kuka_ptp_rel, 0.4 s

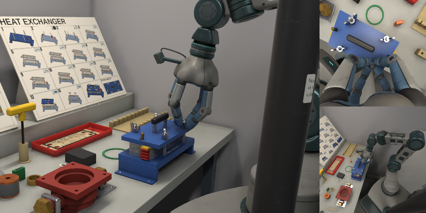R joints 53 -80 -18 131 -11 58 111, 380 26 107, 8 15 -98, 28 -95 -13, 16, tips 0 -18 157, 18 0 157, 0 17 158, -20 0 158. Torso joints 523. Base. Camera -356 491 369, 85 -45 -26, -46 -89 5

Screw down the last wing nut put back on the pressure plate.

PTP_REL {A1 -1.15, A2 0.74, A3 -0.91, A4 0.71, A5 0.72, A6 0.12, A7 19.45}
GRIP(16.0)
SET_ring({ring_x 1.2, ring_y 0.0, ring_z -0.1})
